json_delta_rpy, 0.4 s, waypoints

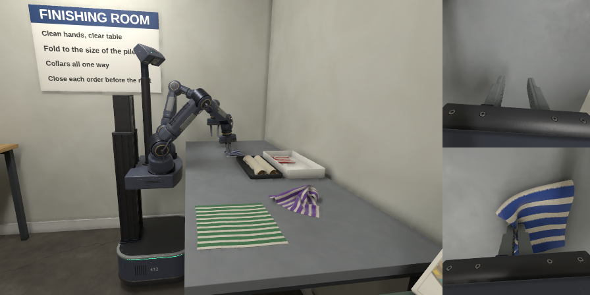R 488 0 16, 13 0 -99, 99 4 13, 6. L 416 214 101, 0 -1 -100, -100 0 0, 36. Base. Camera 206 -1507 401, 15 96 -22, 99 -15 1

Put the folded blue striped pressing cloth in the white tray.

{"right": {"position": {"x": 68.2, "y": -29.0, "z": 132.2}, "rotation": {"roll": 0.3, "pitch": -19.2, "yaw": -1.4}, "grip": 0.06}, "left": {"position": {"x": 0.1, "y": 0.1, "z": 0.0}}, "base": {"forward": 0.0, "left": -0.1, "turn_left": 0.0}}
